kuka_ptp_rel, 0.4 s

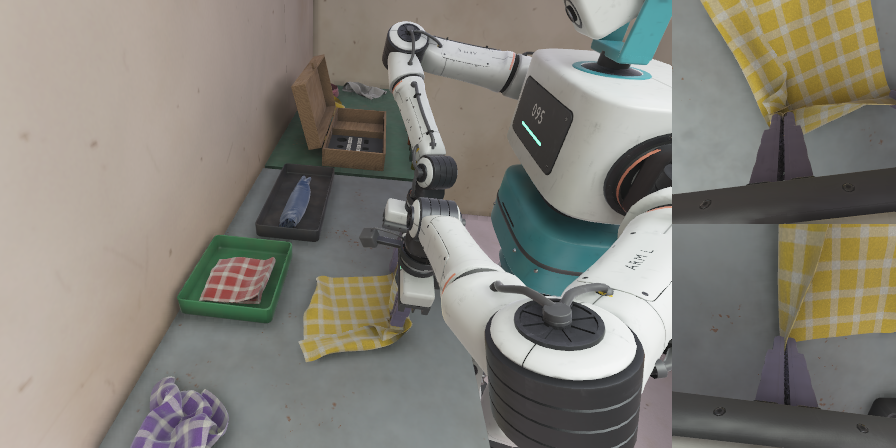R joints 101 7 -123 120 76 -65 25, 322 -40 44, 16 -7 -99, 99 1 16, 2. L joints 89 49 -110 133 -108 66 87, 324 134 68, 6 -15 -99, 0 -99 16, 3. Torso joints 389. Base. Camera 408 623 624, 7 -81 -58, -99 -12 4

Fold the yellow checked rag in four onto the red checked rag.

R: PTP_REL {A1 -2.76, A2 -2.55, A3 -1.72, A4 2.66, A5 -5.33, A6 -0.88, A7 7.36}
R: GRIP(0.3)
L: PTP_REL {A1 -2.89, A2 -1.08, A3 -1.40, A4 0.99, A5 -1.80, A6 0.20, A7 2.13}
L: GRIP(0.0)
